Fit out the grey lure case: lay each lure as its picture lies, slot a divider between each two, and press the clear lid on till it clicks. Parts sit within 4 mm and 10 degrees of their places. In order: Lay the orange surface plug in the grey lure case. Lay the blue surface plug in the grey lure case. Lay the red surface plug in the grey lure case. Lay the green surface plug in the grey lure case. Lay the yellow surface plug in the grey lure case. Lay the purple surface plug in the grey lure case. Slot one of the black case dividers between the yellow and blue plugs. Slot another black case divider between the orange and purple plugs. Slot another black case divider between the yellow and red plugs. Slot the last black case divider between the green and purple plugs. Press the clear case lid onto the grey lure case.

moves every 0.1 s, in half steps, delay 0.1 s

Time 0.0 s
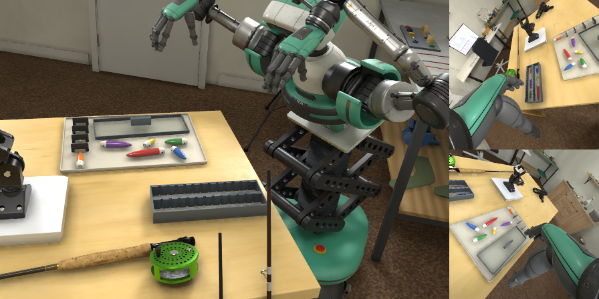C531 R477609569500600501420501441096t515488623i521606624m504606625r487607622l472604602e487600659 L546604508500600500581500559096t515512623i521394624m504394625r487393622l472396602e626597478

hold
R502492501 L502492501e492502497
R505474504499500502500e494496491 L505476504499500502500e482498494
R506456505e493488487 L506458505e478486493
R505444504499500502500e498472486 L506444505499500502500e478472499
R503438502e503462487 L505438504e476470502
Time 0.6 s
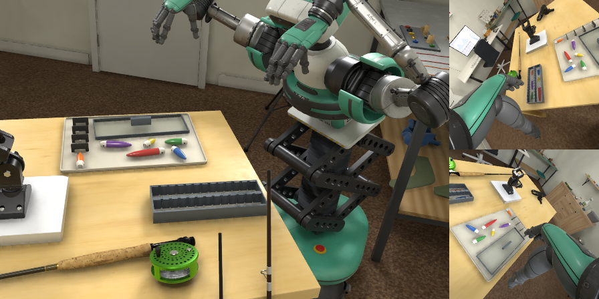C531 R478601570499600500420499441096t515488623i521606624m504606625r487607622l472604602e486597657 L547595509499600499581501559096t515512623i521394624m504394625r487393622l472396602e622594477

R502452501e503468490 L502452501e483474502
R498464499e505468496 L497464498e492474504
R497466498e508466499 L497466498e496472505
R500468500e507470498 L500468500e495476504
R500466500e507468498 L500464500e492474504
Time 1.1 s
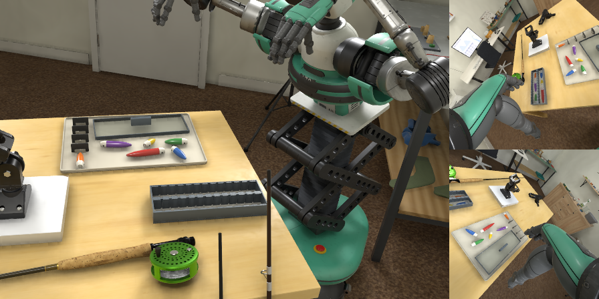C531 R478590570499600500420500441096t515488623i521606624m504606625r487607622l472604602e487589655 L547585508499600499581501559096t515512623i521394624m504394625r487393622l472396602e620587478

R498466499e510468497 L498466499e491478508
R497476498501500498500e505476496 L497476498e488488506
R495490496e504484498 L495490496501500498500e492496504
R495498496e503492500 L495498496e495500504
Le497506500
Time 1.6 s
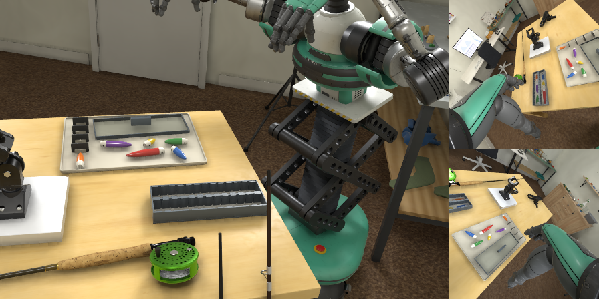C531 R477585569500600500420500440096t515488623i521606624m504606625r487607622l472604602e489583655 L546579508499600500581501559096t515512623i521394624m504394625r487393622l472396602e618584479

hold
hold
hold
B501501500
B504505499
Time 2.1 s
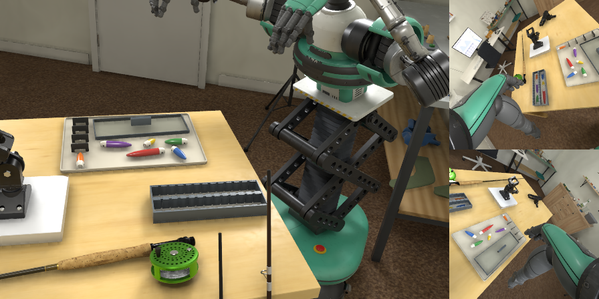C531 R477585569500600500420500440096t515488623i521606624m504606625r487607622l472604602e489583655 L546580508500600500581500559096t515512623i521394624m504394625r487393622l472396602e617585479

B509512497
B515519494
B521526493
B526533492
B530538490
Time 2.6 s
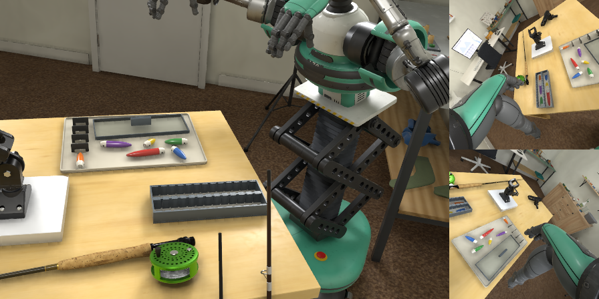C531 R476585561500600500419500442096t515488623i521606624m504606625r487607622l472604602e489583647 L544580498500600500582501558096t515512623i521394624m504394625r487393622l472396602e615585470

B533542488
B537546487
B539549487
B540550487
B541551487
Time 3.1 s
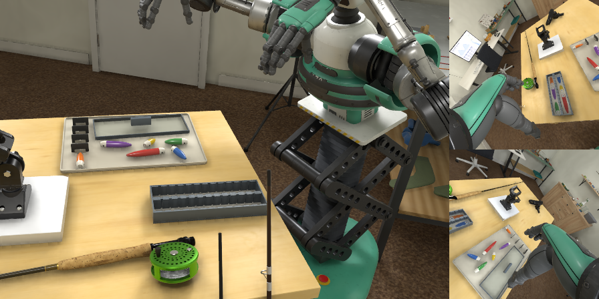C531 R472585537500600500416500445096t515488623i521606624m504606625r487607622l472604602e490583624 L538580471499600500584501554096t515512623i521394624m504394625r487393622l472396602e608585441

B541551486
B539549486
B537546487
B534543489
B531539490
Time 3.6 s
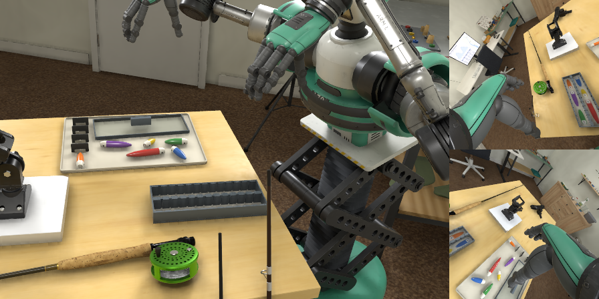C531 R468585511500600501414500449096t515488623i521606624m504606625r487607622l472604602e489583597 L530580442499600500587500550096t515512623i521394624m504394625r487393622l472396602e599585409

B526534491
B522527493
B516521495
B511514496
hold
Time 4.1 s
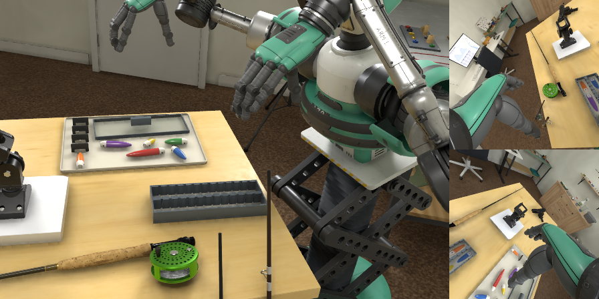C531 R464585495500600501412501452096t515488623i521606624m504606625r487607622l472604602e488583578 L525580424500600500588500548096t515512623i521394624m504394625r487393622l472396602e591585387

hold
hold
hold
hold
hold
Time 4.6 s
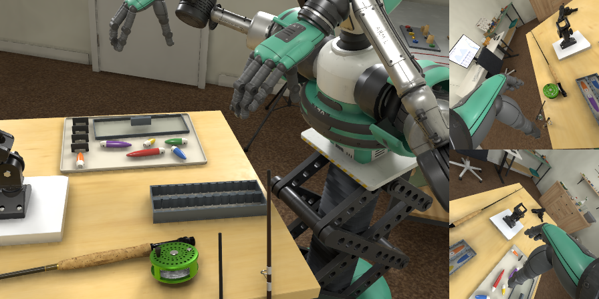C531 R464585495500600500412500452096t515488623i521606624m504606625r487607622l472604602e488583578 L525580425499600500588501548096t515512623i521394624m504394625r487393622l472396602e591585386

hold
hold
E499501
E486512
E458535
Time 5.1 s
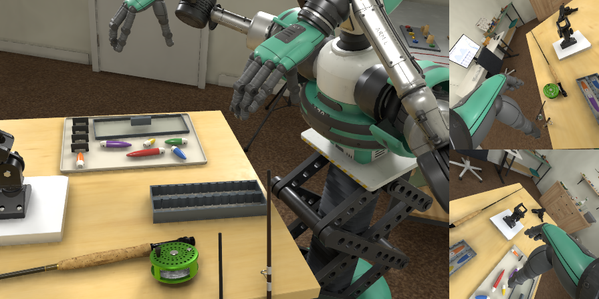C531 R464585495500600500412500452096t515488623i521606624m504606625r487607622l472604602e488583578 L525580425499600500588501548096t515512623i521394624m504394625r487393622l472396602e591585386

E427561
E405578
E405578
E428559
hold
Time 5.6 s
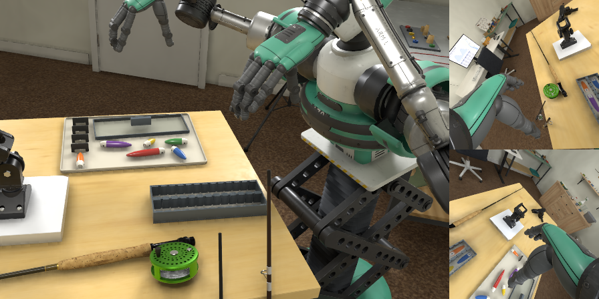C531 R464585495500600500412500452096t515488623i521606624m504606625r487607622l472604602e488583578 L525580425499600500588501548096t515512623i521394624m504394625r487393622l472396602e591585386

hold
hold
hold
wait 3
Rm500498500
Ri498500500m500481499r500489501l500498501
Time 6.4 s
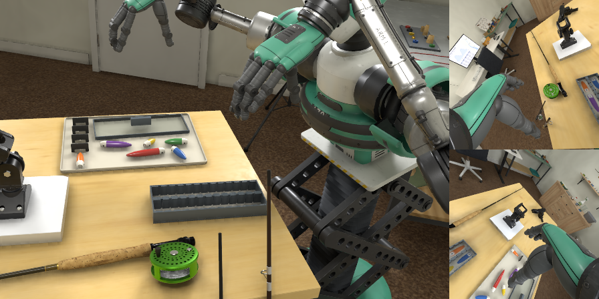C531 R464585495500600500412500452096t515488623i521606624m504606625r487607622l472604602e488583578 L525580425499600500588500548096t515512623i521394624m504394625r487393622l472396602e591585386

Ri496500500m500456485r500458494l502476507
Ri495500500m502444462r502436467l506446496
Rm502457456r503448447l507438468
Ri498500500m502481468r502476454l504461454
Rm501495486r501496475l501488464
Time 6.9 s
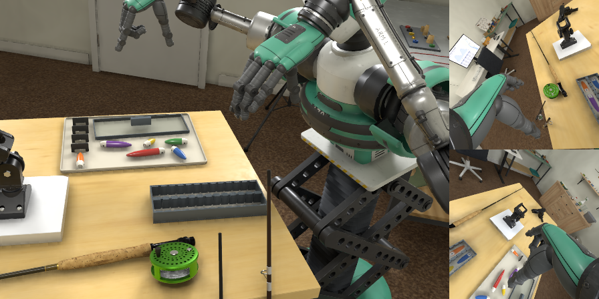C531 R464585495500600500412500452071t515488623i516604624m506544582r490540575l478538578e488583578 L525580425499600500588501548096t515512623i521394624m504394625r487393622l472396602e591585386

Rm500499493r500500493l500500483
Ri499499500m500500495r500500496l501500495
R496506502t500506501i499494501l501500497 L504504496
R490516502500502500500t500511501i500489501r500500499l501500498 L512510488e534494493
R476538505500506500500t500512501i500486501 L525522471e570496486
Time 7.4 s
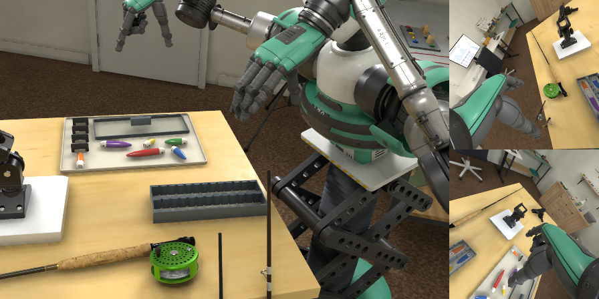C531 R463587495500600500412500452063t515493624i515599625m506544574r490540566l479539560e488584579 L525581424500600500588500548096t515512623i521394624m504394625r487393622l472396602e594585386

R462560507500510500500t500513500i500487500 L541534455e599506485
R452578508500512500500t500513500i500487500 L552550444e614524490
R450588510500512500500t500513500i500488500 L556558438
R450594510500510502500t500514500i500487500 L556564438
R452600510500510502500t500512500i500488500 L554570440
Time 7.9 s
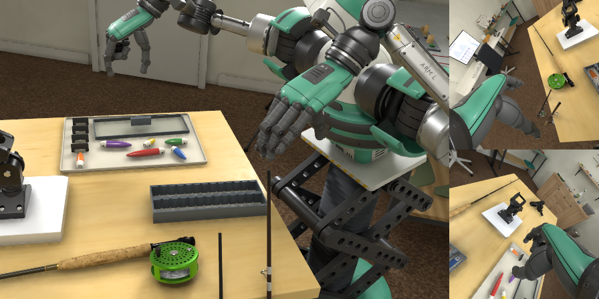C531 R451607497501600501408501461033t515513624i515578625m506544574r490540566l479539560e489592584 L538594410499600500588501548096t515512623i521394624m504394625r487393622l472396602e624590385

R456600509500510502500t500510500i500494500 L554572440500500498500
R460602509500510500500t500508500i500495500 L554572440
R462600507500510500500t500502499i500494499 L556564438
R462602507498510500500t502517495i503478494m500500498r500501498l500501498 L560554432
R456600509498510502500t500499500i500499500m501500500r500501500l500501500 L562540430e584494567
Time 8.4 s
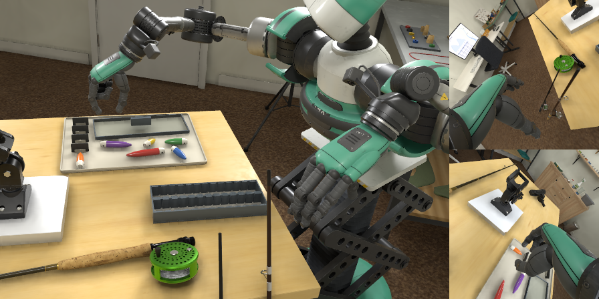C531 R442630499501600501405501468017t515524624i515568625m506544574r490540566l479539560e490599586 L551610396500600501588500547096t515512623i521394624m504394625r487393622l472396602e650590396

R448594510500512502500t501514497i501489497m500500499r500500499l500500499 L562524430e564502558
R440582512500514502500t499494502i498511503m500500501r500500501l500499501 L550510444498500500500
R432566512500514502500 L535502459
R438544512500514500500t499492502r500500501l500500501 L519500479
R454524509500510500500
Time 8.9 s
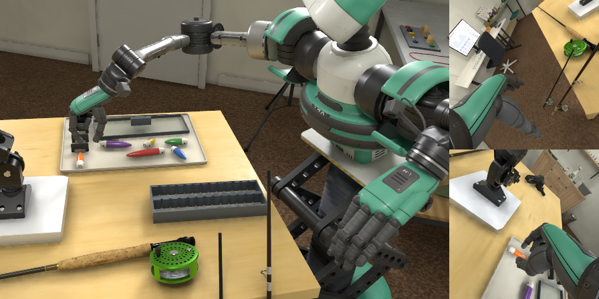C531 R425653501501600500402501480014t515526624i515568625m506544574r490540566l478539560e489607582 L564615382499600500588501548096t515512623i521394624m504394625r487393622l472396602e665590410

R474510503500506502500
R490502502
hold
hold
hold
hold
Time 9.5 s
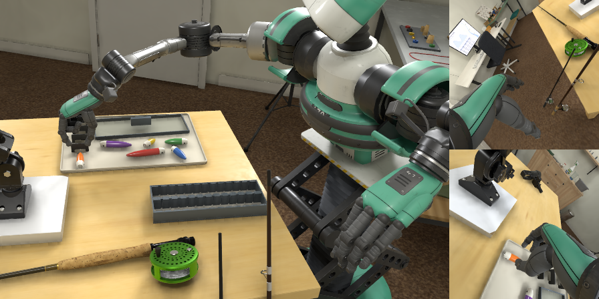C531 R422654502500600500402500482016t515525624i515569625m506544574r490540566l478539560e489607581 L564615382500600500588501548096t515512623i521394624m504394625r487393622l472396602e665590410

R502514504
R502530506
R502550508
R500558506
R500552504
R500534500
